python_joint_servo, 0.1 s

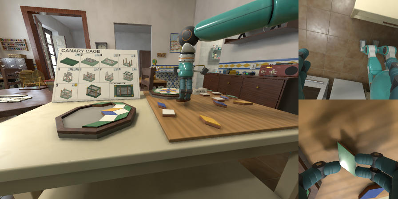R joints 106 78 -81 94 96 -79 -114, 553 -305 32, 0 1 -100, -90 44 0, 20, tips 0 -20 129, 12 18 131, -12 18 131. L joints 146 119 -78 131 -53 113 -40, 289 356 268, 0 0 -100, 0 -100 0, 126, tips 0 75 145, 12 -74 147, -12 -74 147. Torso joints 366. Base. Head -19 16. Camera 181 -30 156, 91 -31 -27, -32 -95 0
right.servo_j([1.844, 1.356, -1.407, 1.640, 1.681, -1.384, -1.989])
right.gripper.move(0.020)
right.move_thumb(0.000, -0.020, 0.129)
right.move_index(0.012, 0.018, 0.131)
right.move_middle(-0.012, 0.018, 0.131)
left.servo_j([2.548, 2.071, -1.353, 2.279, -0.922, 1.966, -0.698])
left.gripper.move(0.126)
left.move_thumb(0.000, 0.075, 0.145)
left.move_index(0.012, -0.074, 0.147)
left.move_middle(-0.012, -0.074, 0.147)
torso.move(0.366)
base.move(0.000, 0.000, 0.000)
head.move(-0.325, 0.277)

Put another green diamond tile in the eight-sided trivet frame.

right.servo_j([1.888, 1.335, -1.408, 1.683, 1.690, -1.411, -1.864])
right.gripper.move(0.006)
right.move_thumb(0.000, -0.014, 0.126)
right.move_index(0.012, 0.013, 0.129)
right.move_middle(-0.012, 0.013, 0.129)
left.servo_j([2.549, 2.070, -1.351, 2.278, -0.920, 1.968, -0.697])
head.move(-0.323, 0.278)
